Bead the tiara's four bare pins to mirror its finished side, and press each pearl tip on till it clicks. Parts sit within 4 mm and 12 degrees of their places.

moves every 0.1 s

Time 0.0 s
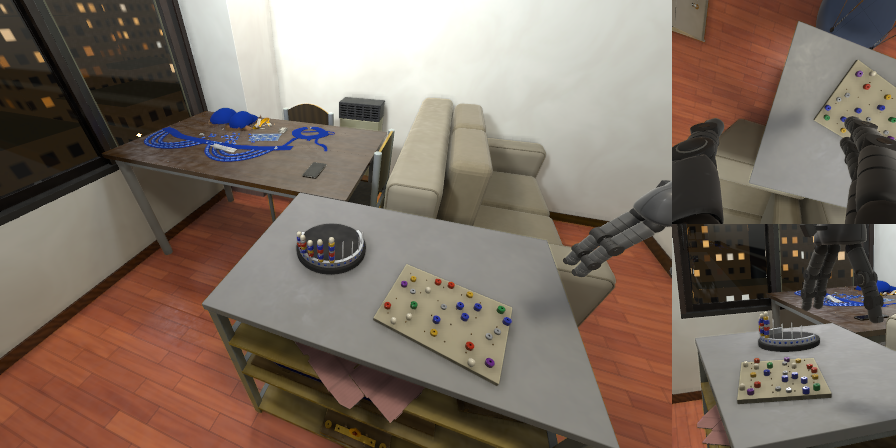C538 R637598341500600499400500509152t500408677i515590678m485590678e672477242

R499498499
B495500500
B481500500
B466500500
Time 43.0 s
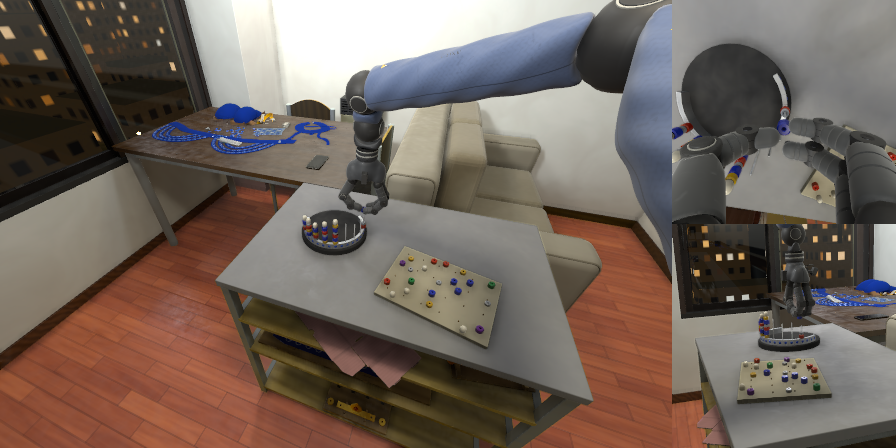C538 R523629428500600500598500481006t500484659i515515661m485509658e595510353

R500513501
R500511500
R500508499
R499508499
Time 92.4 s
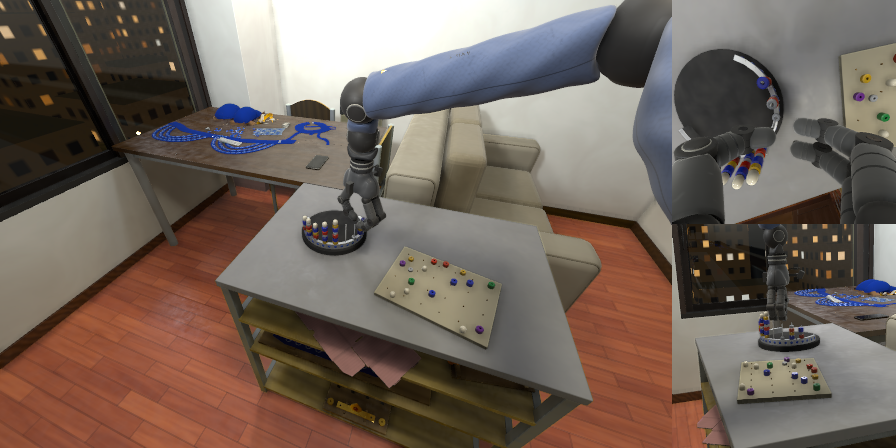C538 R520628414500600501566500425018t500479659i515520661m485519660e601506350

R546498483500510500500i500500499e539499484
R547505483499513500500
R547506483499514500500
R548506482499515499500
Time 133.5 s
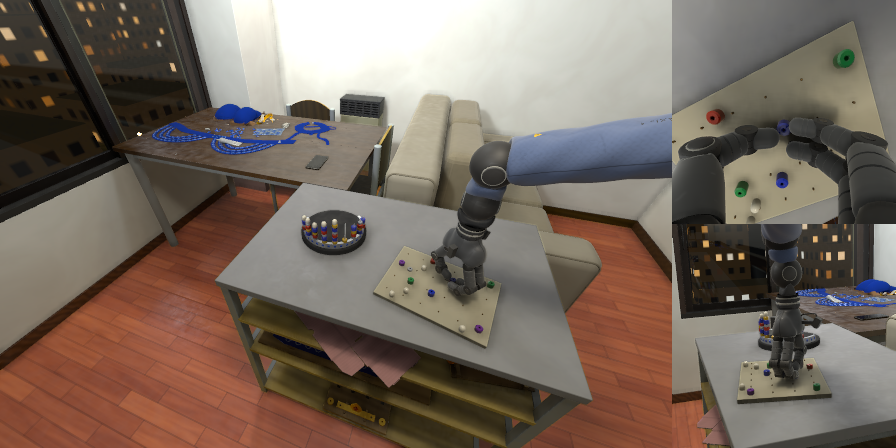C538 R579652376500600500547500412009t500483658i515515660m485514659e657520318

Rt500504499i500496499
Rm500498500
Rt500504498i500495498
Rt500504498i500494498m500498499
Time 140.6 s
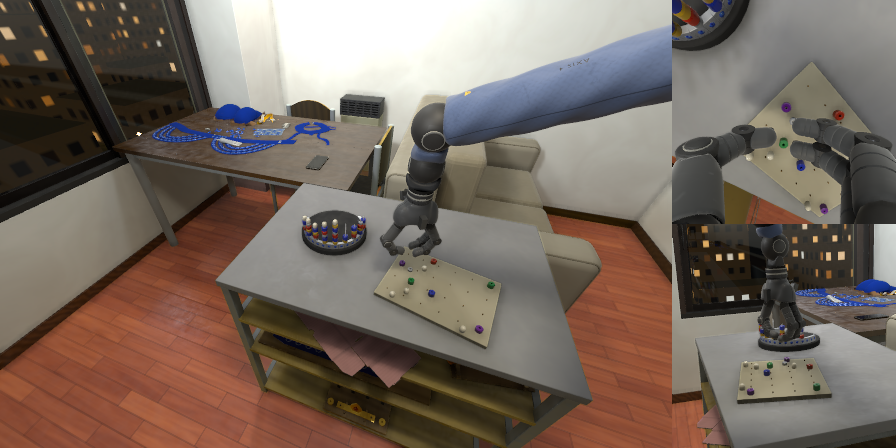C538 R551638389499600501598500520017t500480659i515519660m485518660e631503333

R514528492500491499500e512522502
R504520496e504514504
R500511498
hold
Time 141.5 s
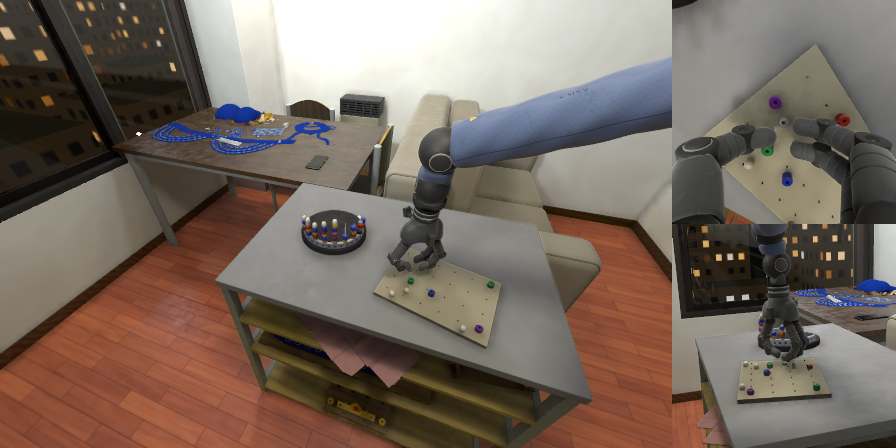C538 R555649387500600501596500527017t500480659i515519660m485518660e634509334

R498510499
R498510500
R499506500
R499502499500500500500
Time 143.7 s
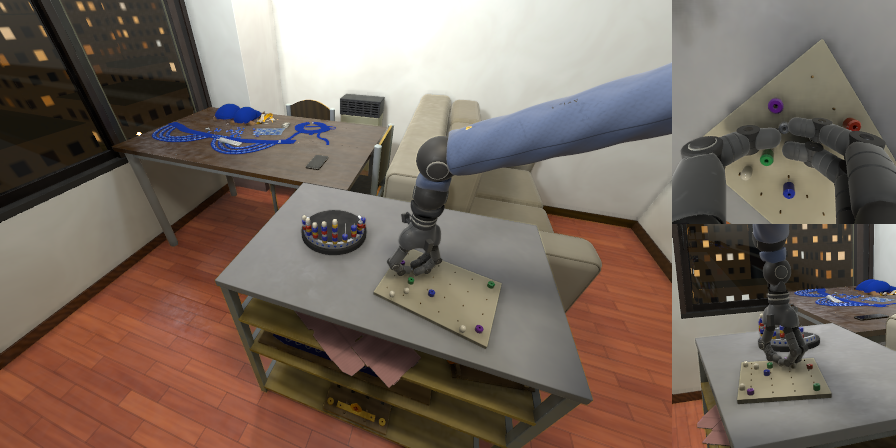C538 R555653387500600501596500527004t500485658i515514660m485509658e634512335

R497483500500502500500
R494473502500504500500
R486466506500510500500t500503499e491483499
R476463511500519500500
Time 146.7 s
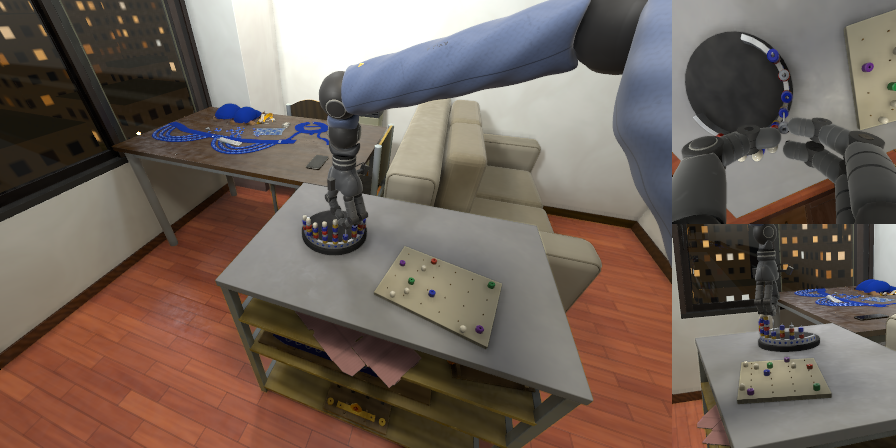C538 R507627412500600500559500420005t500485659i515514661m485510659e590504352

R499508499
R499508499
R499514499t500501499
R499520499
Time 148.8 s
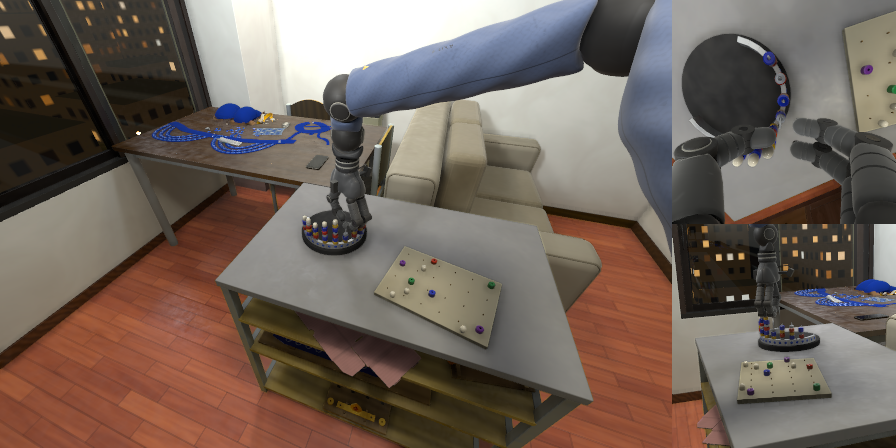C538 R510626411500600501559500420018t500479659i515519660m485519660e592504351

R543487488
R552501486
R553508486
R552511486e543505483
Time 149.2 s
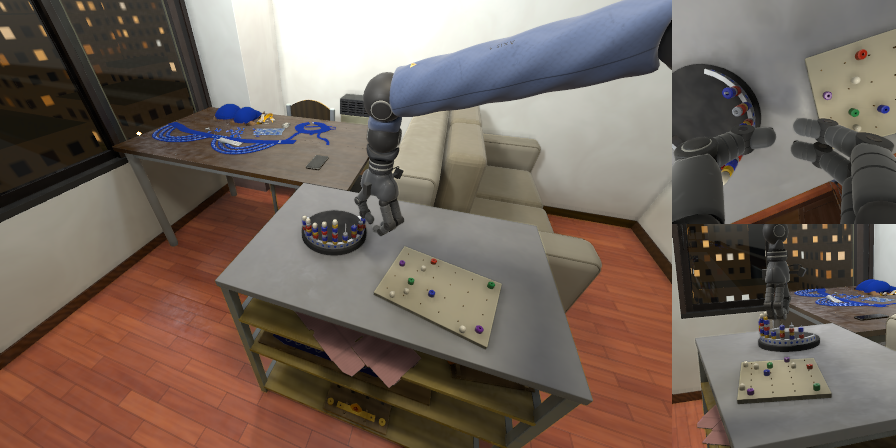C538 R531627406500600500559500420018t500479659i515520660m485519660e610503344

R551511485e540504482
R552510485e541505480
R552510486
R551512487
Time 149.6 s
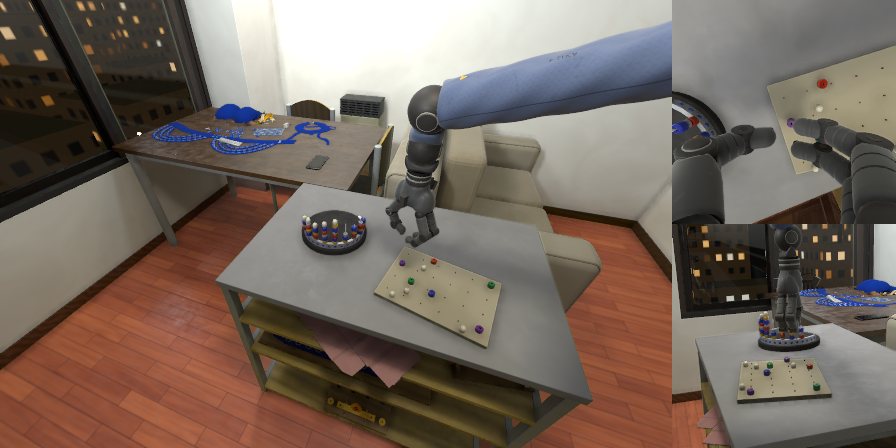C538 R554632400500600500559500420018t500479659i515520660m485519660e628504336

R549516487
R543524488e531515484
R534530490
R520529494
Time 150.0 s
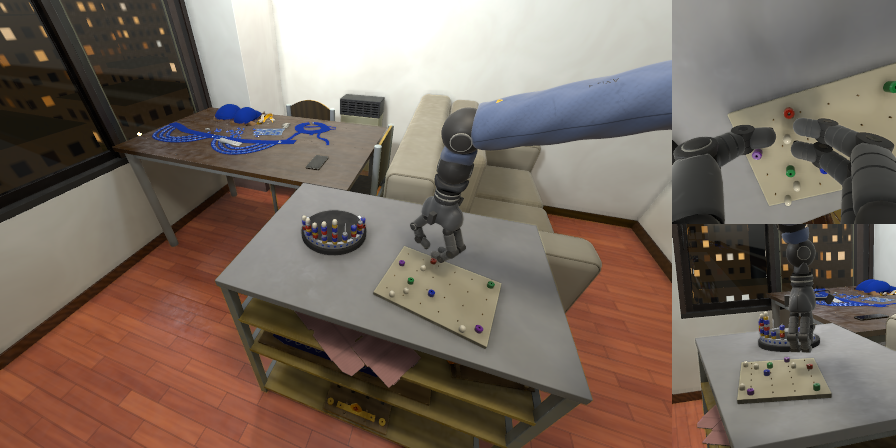C538 R570643395500600500559500420018t500479659i515520660m485519660e642510329

R508523497
R501513499
hold
R499499499
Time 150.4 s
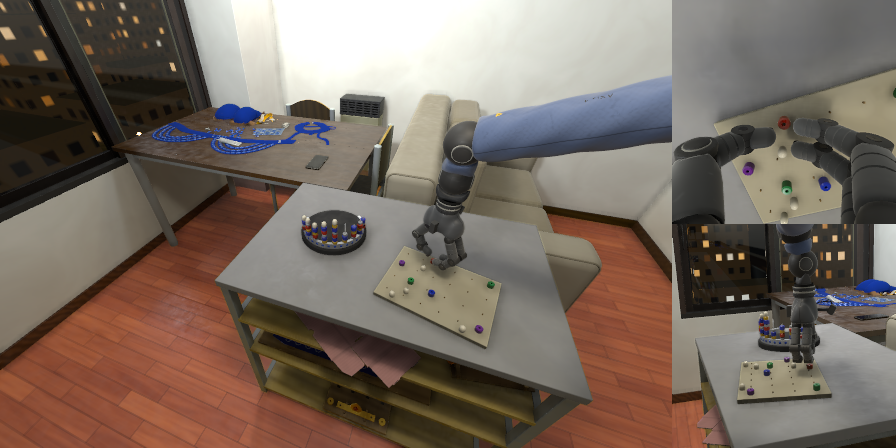C538 R572648395500600500559500420018t500479659i515520660m485519660e643514329

hold
hold
hold
R498502500500499500500
R498506499
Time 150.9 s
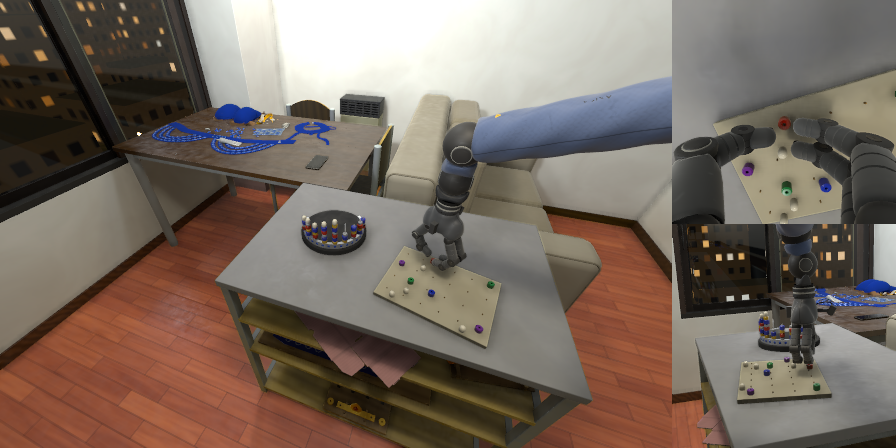C538 R572649395500600500560500420018t500479659i515520660m485519660e643515329

R499508499
R499508499
R499505499
hold
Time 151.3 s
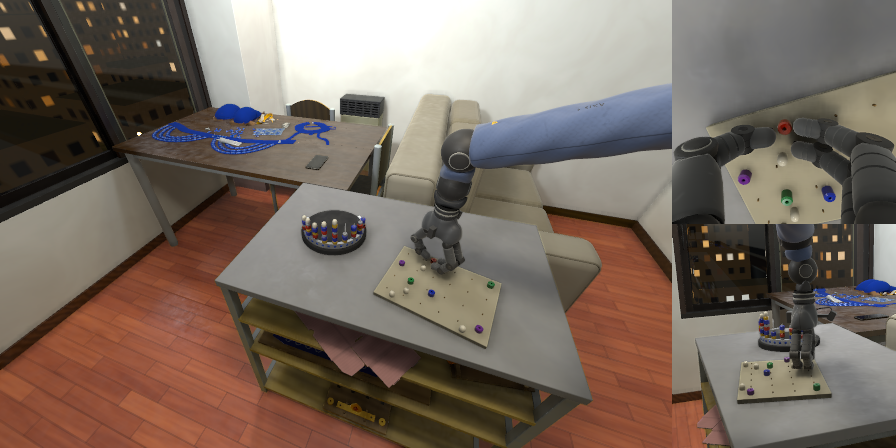C538 R571653395500600500560500420018t500479659i515520660m485519660e643517330

R499499499
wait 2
Rt500507500i500495500m500495500
hold
Ri500495500
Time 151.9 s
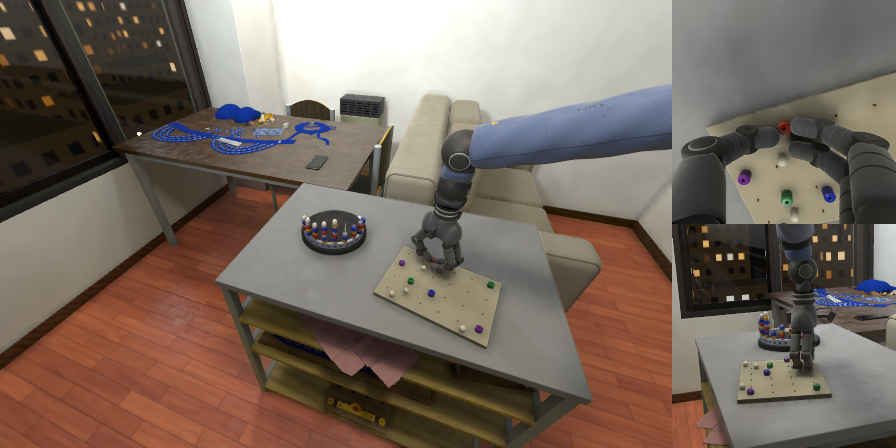C538 R571653395500600500560500420009t500484659i515516660m485516660e643517330

Rt500499499i500499500m500500501
Rt500500499i500498499m500500499
Rt500503498i500497498m500498499
Rt500505498i500496498m500496498
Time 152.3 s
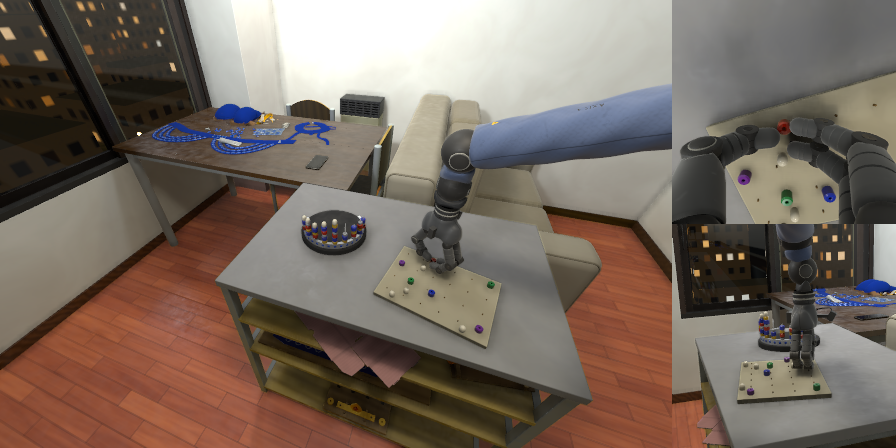C538 R571653395500600500560500420009t500484659i515516660m485514659e643517330

Rm500497499
Ri500495498m500498499
hold
Rm500499500
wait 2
R499494500
R498487500
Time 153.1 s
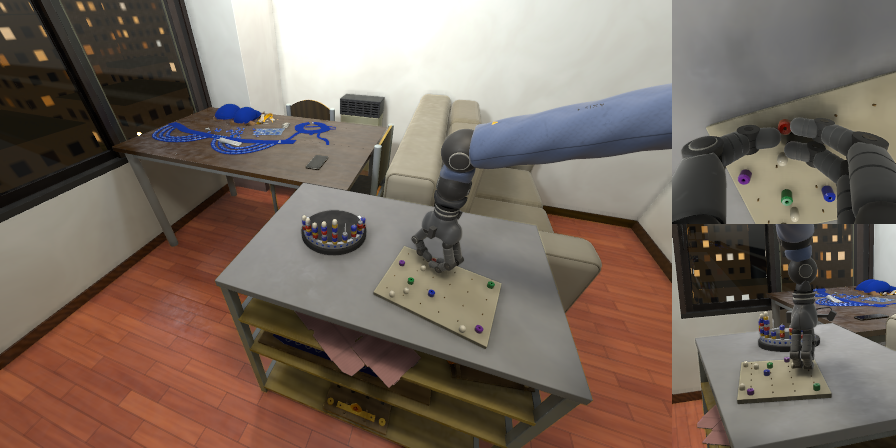C538 R571652395500600500560500420007t500485659i515516660m485511658e643517330

R495477500e497487497
R489469501
R478464504
R466464507
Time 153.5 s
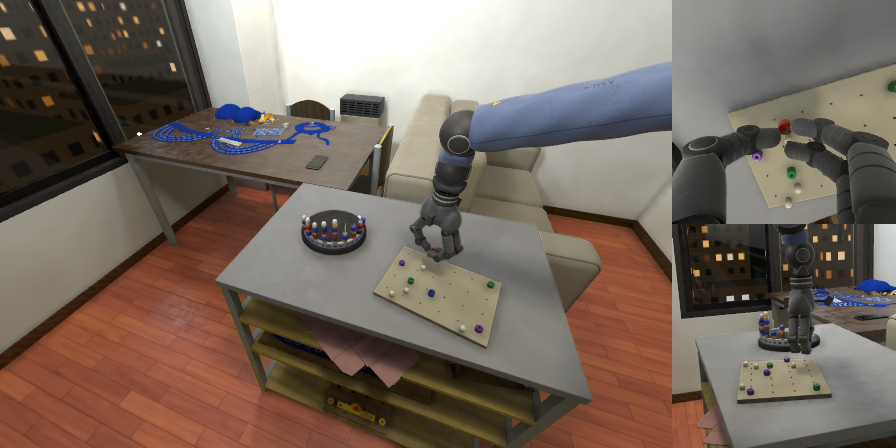C538 R567641396500600500560500420007t500485659i515517660m485511658e640510330

R456471510
R451479511e463489521
R449483512e461490521
R449483512
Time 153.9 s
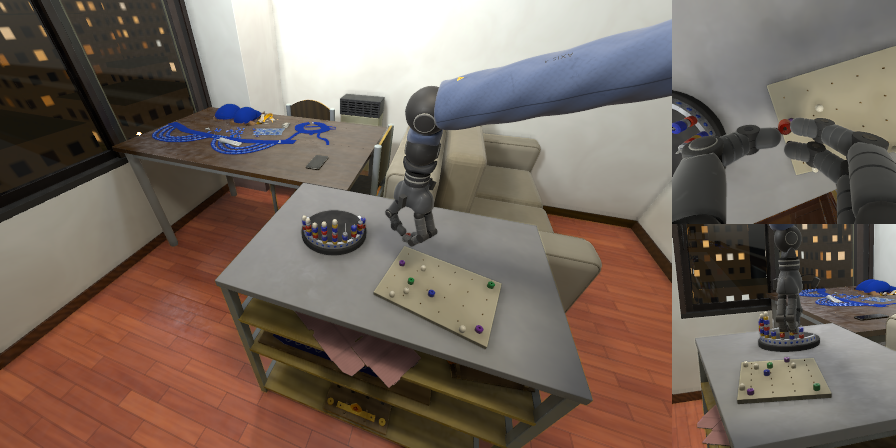C538 R548631401500600500560500420007t500485659i515517660m485511658e625504337

R449484511
R449485511
R449485511
R449485511e457496516
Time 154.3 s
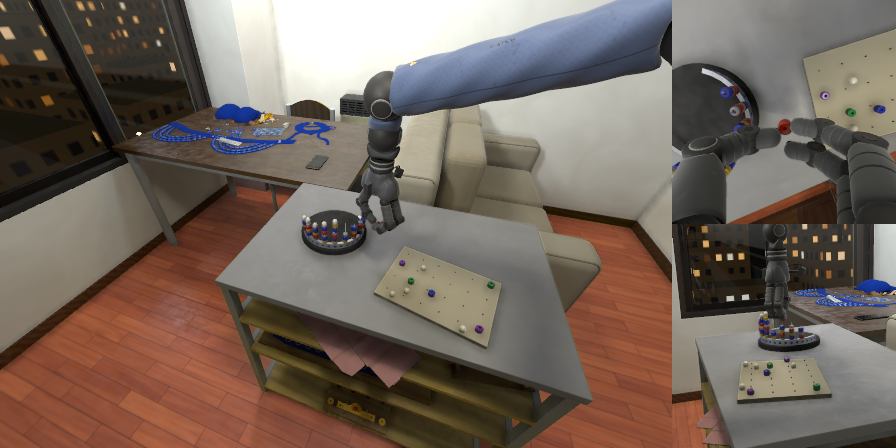C538 R527625406501600500560499420007t500485659i515517660m485511658e608502345

R451487510e458496514
R454490509e460499513
R465496508
R476501505
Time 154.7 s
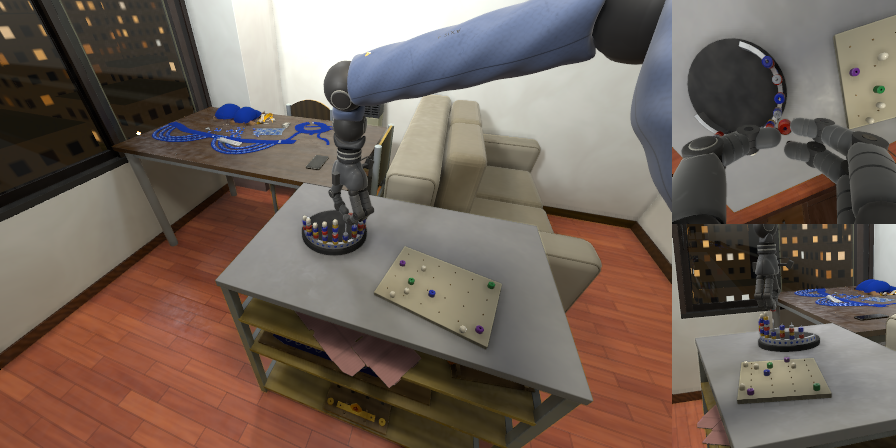C538 R509621411501600500560499420007t500485659i515517660m485511658e592500350

R488503502
hold
hold
hold
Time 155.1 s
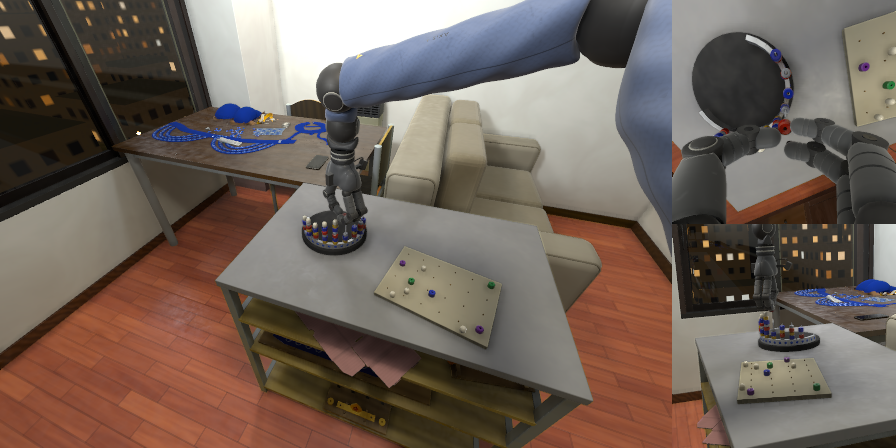C538 R506622411500600500560500420007t500485659i515517660m485511658e589501351

hold
hold
hold
R501505500
R502510500
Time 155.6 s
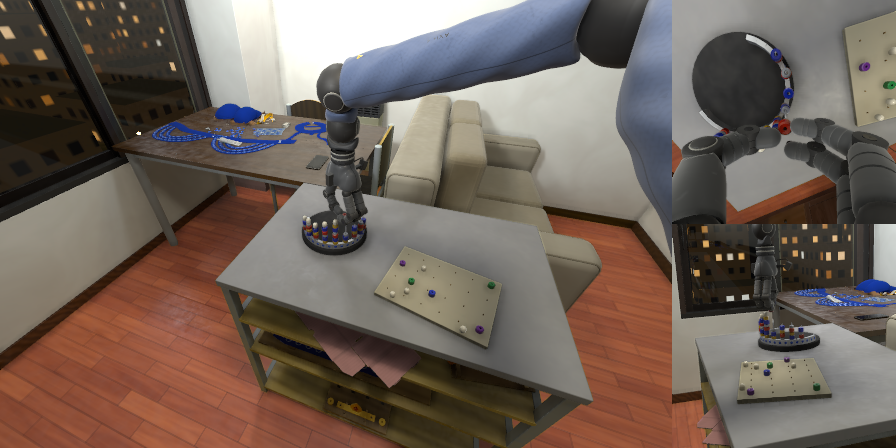C538 R506623412500600500560500420007t500485659i515517660m485511658e590502351

R501512500
R499510500
R499508499
R499507499
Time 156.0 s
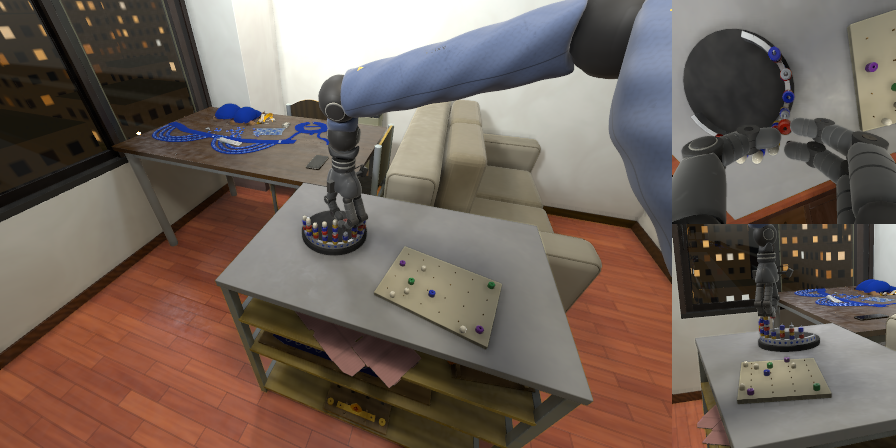C538 R506628412500600500560500420007t500485659i515517660m485511658e590505352

R499510499
R499515499
R499517499
R499515499
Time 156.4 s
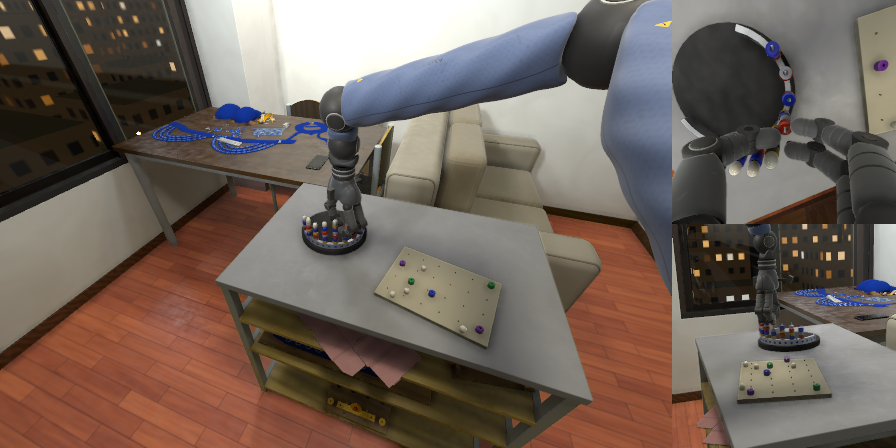C538 R506634412500600500560500420007t500485659i515517660m485511658e590509354

R499509499
hold
hold
hold
R499499499t500502499i500497499
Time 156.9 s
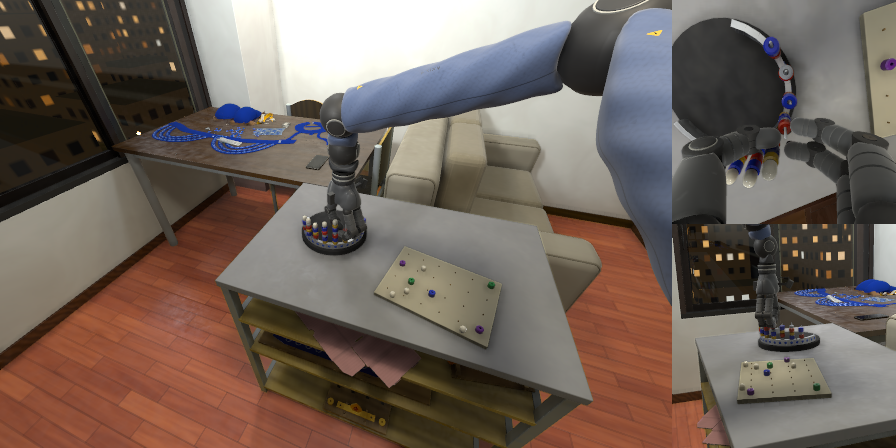C538 R506637412500600500560500420007t500485659i515517660m485511658e590511355

R499500499t500500499i500499500
R499499499t500498500i500502500m500502500
R499497499t500497500i500503500m500503500
R499489499t500495500i500505500m500505500
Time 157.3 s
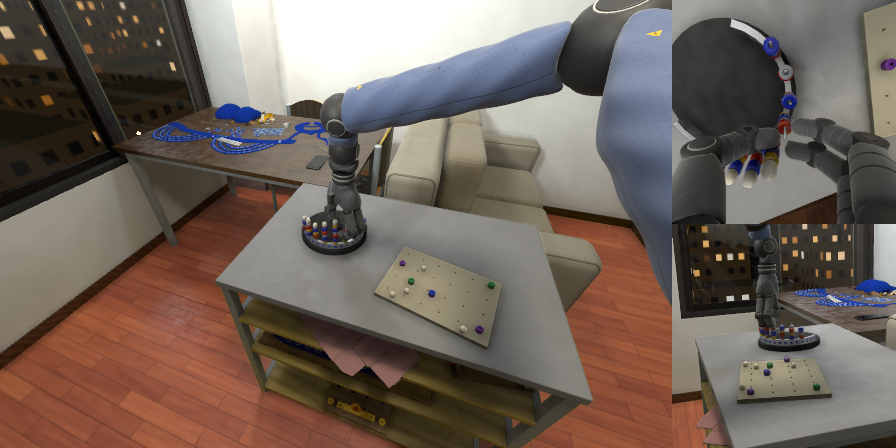C538 R506637412500600500560500420009t500483658i515518661m485513658e590511354

R500480498i500503500e500488495
R507469493t500497500m500503500
R516466486500501500500m500503501
R530477477500503500500i500499500
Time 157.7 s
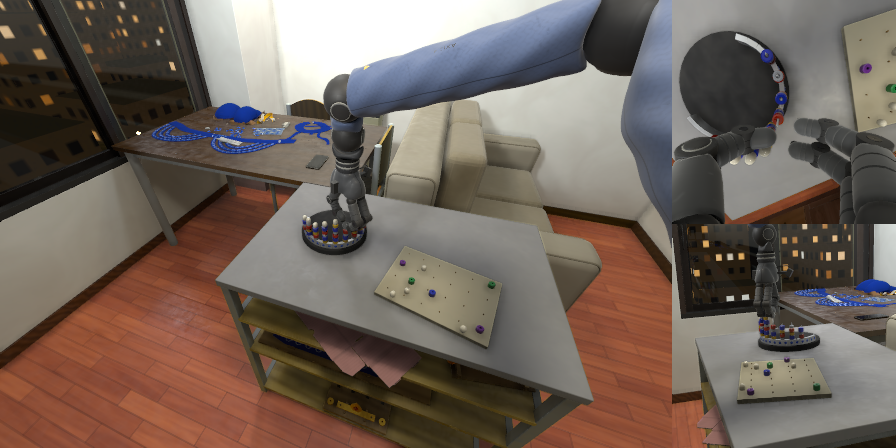C538 R510626409500600500560500420017t500479658i515521661m485517659e595503350

R540494469500504500500m500502501
R545506466500506500500m500502501e548502483
R545510466499506500500
R544510466499507499500
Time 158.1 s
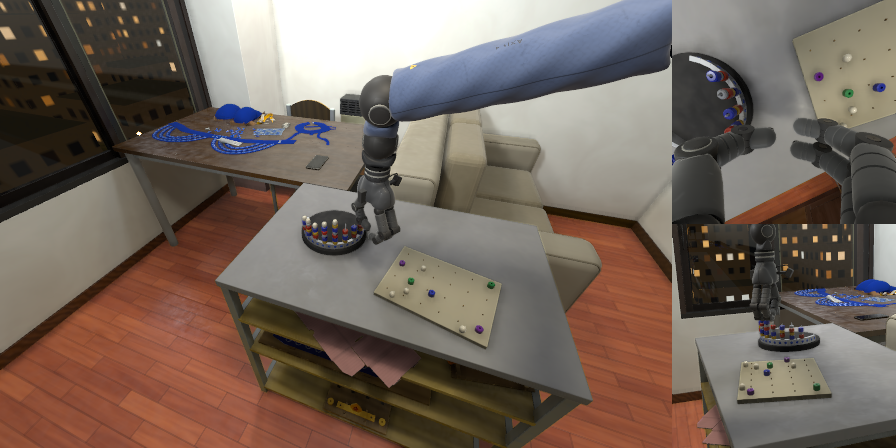C538 R528627396500600501553501415018t500479658i515520661m485519660e614502342

R545510465499507499500
R545509465500507500500e546508475
R545510465499507500500e546508473
R545512465499507500500e543510473
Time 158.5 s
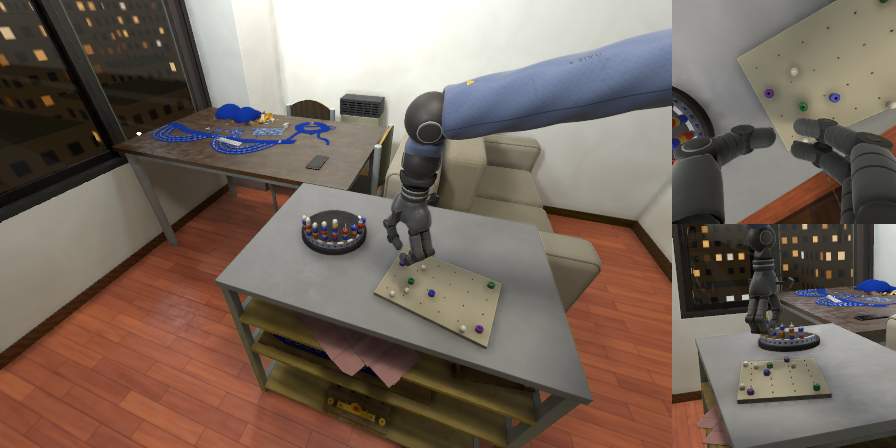C538 R547631381500600501544501410018t500479658i515520661m485519660e635505332

R543515467499506499500
R537523471499504499500
R529530477500503499500
R519531485
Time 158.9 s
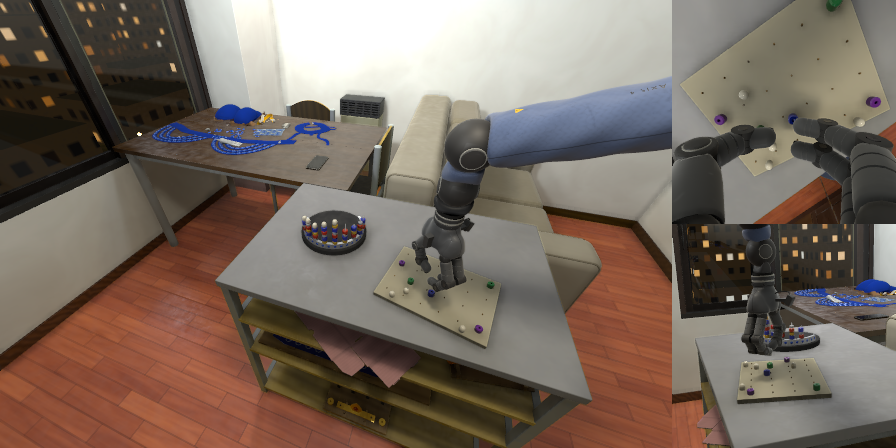C538 R563641369500600501538500407018t500479658i515520661m485519660e650512323

R508524493500501500500
R501513497
R499504499
hold
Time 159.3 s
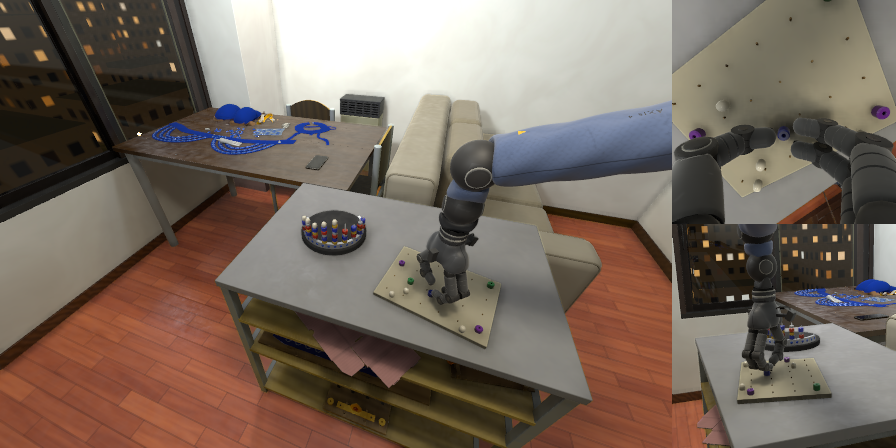C538 R565648367500600501537500407018t500479658i515520661m485519660e652517323

hold
hold
R499506500e498501502
R499512500e496506505
